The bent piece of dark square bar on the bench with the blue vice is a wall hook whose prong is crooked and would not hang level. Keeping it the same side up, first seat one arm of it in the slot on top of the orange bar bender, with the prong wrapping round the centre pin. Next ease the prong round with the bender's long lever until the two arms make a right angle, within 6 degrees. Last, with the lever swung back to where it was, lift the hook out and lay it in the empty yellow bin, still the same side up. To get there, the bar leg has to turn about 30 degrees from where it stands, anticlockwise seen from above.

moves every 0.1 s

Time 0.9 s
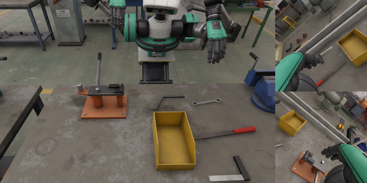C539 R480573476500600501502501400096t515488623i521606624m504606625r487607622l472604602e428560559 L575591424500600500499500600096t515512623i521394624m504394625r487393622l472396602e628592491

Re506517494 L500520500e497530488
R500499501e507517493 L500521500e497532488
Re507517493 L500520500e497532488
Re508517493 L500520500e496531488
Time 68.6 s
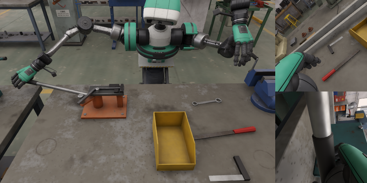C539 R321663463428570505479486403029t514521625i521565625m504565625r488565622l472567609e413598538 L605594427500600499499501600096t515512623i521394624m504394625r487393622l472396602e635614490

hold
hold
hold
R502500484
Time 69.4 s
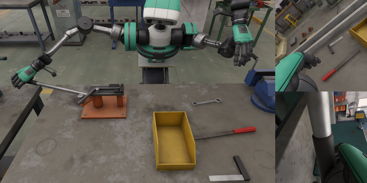C539 R321663463428570505479486403029t514521625i521565625m504565625r488565622l472567609e413598538 L605594427500600499499501600096t515512623i521394624m504394625r487393622l472396602e635614490

hold
hold
hold
R502500484
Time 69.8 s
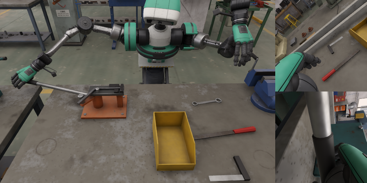C539 R321663463428570505479486403029t514521625i521565625m504565625r488565622l472567609e413598538 L605594427500600499499501600096t515512623i521394624m504394625r487393622l472396602e635614490

hold
hold
hold
hold
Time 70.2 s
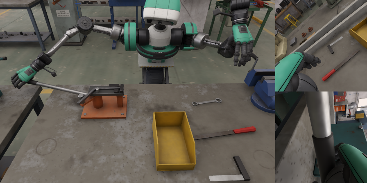C539 R321663463428570505479486403029t514521625i521565625m504565625r488565622l472567609e413598537 L605594427500600499499501600096t515512623i521394624m504394625r487393622l472396602e635614490

hold
hold
R502500484
hold
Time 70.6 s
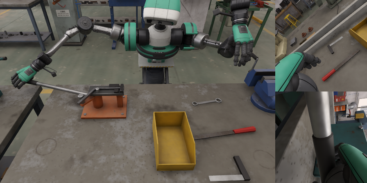C539 R321663463429570505479486403029t514521625i521565625m504565625r488565622l472567609e413598537 L605594427500600499499501600096t515512623i521394624m504394625r487393622l472396602e635614490

hold
hold
hold
hold
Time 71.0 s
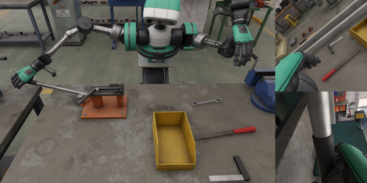C539 R321663463429570505479486403029t514521625i521565625m504565625r488565622l472567609e413598537 L605594427500600499499501600096t515512623i521394624m504394625r487393622l472396602e635614490

hold
R502500484
hold
hold
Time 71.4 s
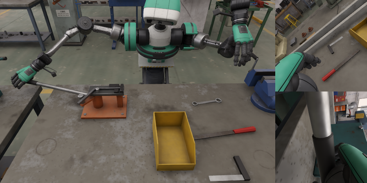C539 R321663463429570505479486403029t513521625i521565625m504565625r488565622l472567609e413598537 L605594427500600499499501600096t515512623i521394624m504394625r487393622l472396602e635614490

hold
hold
hold
R502500484
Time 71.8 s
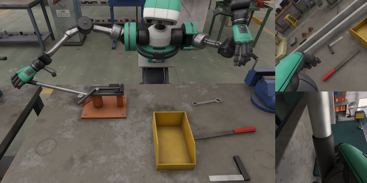C539 R321663462429570505479486403029t513521625i521565625m504565625r488565622l472567609e413598537 L605594427500600499499501600096t515512623i521394624m504394625r487393622l472396602e635614490

hold
hold
hold
hold
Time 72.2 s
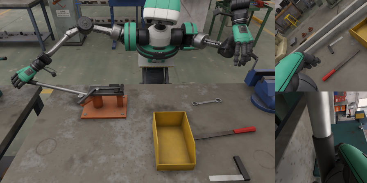C539 R321663462429570505479486403029t513521625i521565625m504565625r488565622l472567609e413598537 L605594427500600499499501600096t515512623i521394624m504394625r487393622l472396602e635614490

hold
R502500484
hold
hold
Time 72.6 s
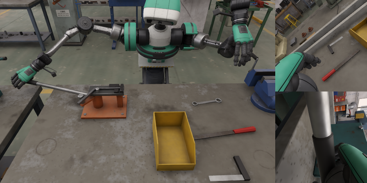C539 R321663462429570505479486403029t513521625i521565625m504565625r488565622l472567609e413598537 L605594427500600499499501600096t515512623i521394624m504394625r487393622l472396602e635614490

hold
hold
Rt504533492
R502500484
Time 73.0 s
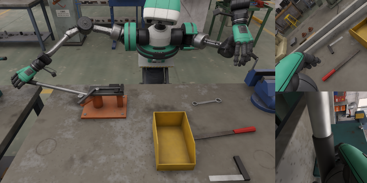C539 R321663462429570505480486403029t513521625i521565625m504565625r488565622l472567609e413598537 L605594427500600499499501600096t515512623i521394624m504394625r487393622l472396602e635614490

hold
hold
hold
hold
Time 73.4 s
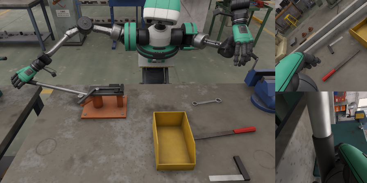C539 R321663462429570505479486403029t514521625i521565625m504565625r488565622l472567609e413598537 L605594427500600499499501600096t515512623i521394624m504394625r487393622l472396602e635614490

R502500483
hold
hold
hold
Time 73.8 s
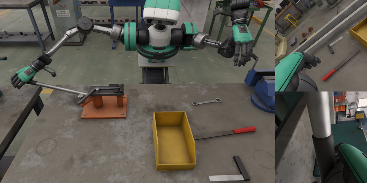C539 R321663462429570505480486403029t514521625i521565625m504565625r488565622l472567609e413598537 L605594427500600499499501600096t515512623i521394624m504394625r487393622l472396602e635614490

hold
hold
hold
hold
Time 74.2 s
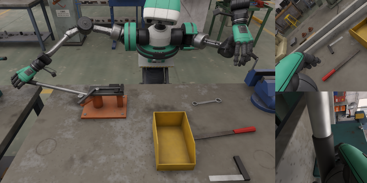C539 R321663462429570505480486403029t514521625i521565625m504565625r488565622l472567609e413598537 L605594427500600499499501600096t515512623i521394624m504394625r487393622l472396602e635614490

hold
hold
R502500484502502500500
hold
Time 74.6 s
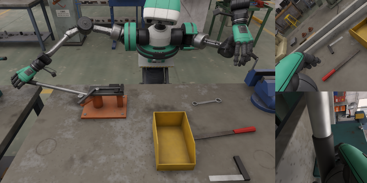C539 R321663462429570505480486403029t514521625i521565625m504565625r488565622l472567609e413598537 L605594427500600499499501600096t515512623i521394624m504394625r487393622l472396602e635614490

hold
hold
hold
hold
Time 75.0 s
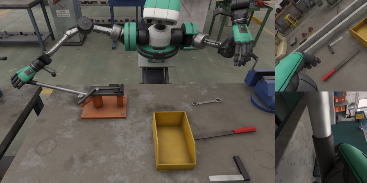C539 R321663462428570505480486403029t514521625i521565625m504565625r488565622l472567609e413598537 L605594427500600499499501600096t515512623i521394624m504394625r487393622l472396602e635614490

hold
R502500484
hold
hold
